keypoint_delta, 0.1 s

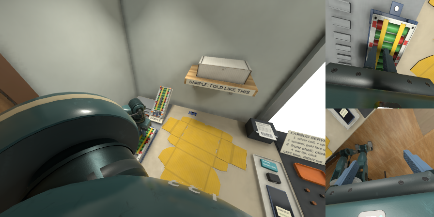R 455 211 -199, 0 100 0, 68 0 -73, 110. L -120 533 383, 0 100 0, 93 -1 -38, 16. Base. Head 47 41. Camera 577, 0 66 75, 100 0 0

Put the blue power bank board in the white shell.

R500500500 L517481505532501488465499515 B500500500 E500500
